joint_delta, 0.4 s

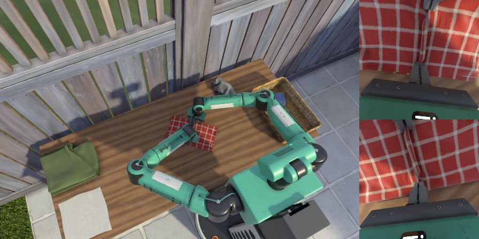R joints 77 8 -96 71 88 -75 -71, 613 55 815, -10 11 -99, 72 69 0, 2. L joints 79 42 -104 111 70 -67 29, 520 148 815, 9 -10 -99, -72 -70 0, 3. Torso joints 637. Base. Camera 34 459 2326, 39 -19 -90, -43 -90 1

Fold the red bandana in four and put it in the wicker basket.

R505504504510501494505501 L507504504507506492500503 B500500500
